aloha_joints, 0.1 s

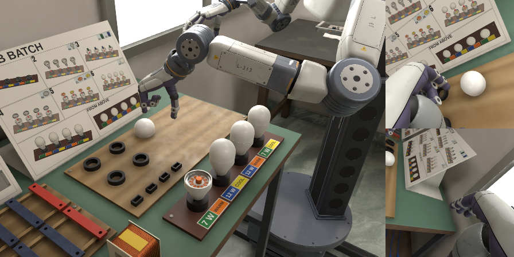R joints 10 30 -32 133 15 -67 22, 464 -83 988, 30 15 -94, 83 44 34, 96, tips 15 -12 123, 21 106 124, 4 106 125, -13 107 122, -28 104 102. L joints 24 46 -20 96 51 -66 0, 579 331 931, -1 0 -100, -95 33 1, 45, tips 15 -6 124, 15 -88 126, 6 -44 74, -10 -40 66, -21 -39 59. Torso joints 783. Base. Camera 489 1061 1358, 0 -84 -55, -100 -1 1
[0.412, 0.810, -0.354, 1.678, 0.898, -1.146, -0.003, 0.46, 0.015, -0.006, 0.124, 0.015, -0.088, 0.126, 0.006, -0.044, 0.074, -0.010, -0.040, 0.066, -0.021, -0.039, 0.059, 0.171, 0.528, -0.552, 2.323, 0.265, -1.167, 0.376, 1.00, 0.015, -0.012, 0.123, 0.021, 0.106, 0.124, 0.004, 0.106, 0.125, -0.013, 0.107, 0.122, -0.028, 0.104, 0.102, 0.783, 0.000, 0.000, 0.000]

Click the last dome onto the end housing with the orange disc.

[0.506, 0.677, -0.436, 1.556, 0.786, -1.123, 0.020, 0.46, 0.015, -0.007, 0.124, 0.015, -0.088, 0.126, 0.006, -0.044, 0.074, -0.010, -0.040, 0.066, -0.021, -0.039, 0.059, 0.169, 0.529, -0.551, 2.323, 0.266, -1.164, 0.376, 1.00, 0.015, -0.012, 0.123, 0.021, 0.106, 0.124, 0.004, 0.106, 0.125, -0.013, 0.107, 0.122, -0.028, 0.104, 0.102, 0.783, 0.000, 0.000, 0.000]
